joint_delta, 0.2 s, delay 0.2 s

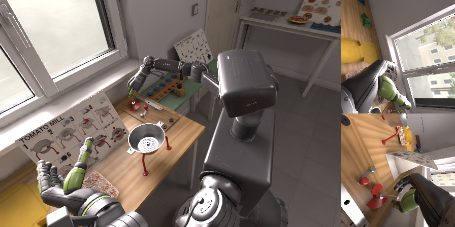R joints 83 45 -79 48 -57 66 72, 654 -326 130, 50 2 -86, -4 100 0, 26, tips 15 26 124, 24 67 126, 6 67 125, -10 41 66, -21 39 60. L joints 48 61 26 136 79 -92 140, 365 292 508, 65 -76 10, -73 -58 37, 96, tips 15 12 123, 21 -106 124, 4 -106 125, -13 -107 122, -28 -104 102. Torso joints 415. Base. Camera 63 401 841, 31 -64 -70, -92 -40 -3

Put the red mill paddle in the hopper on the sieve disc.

R482466505439506500462488t500506500i500493500m500495500r500500499l500500500 L500500501500501500500500
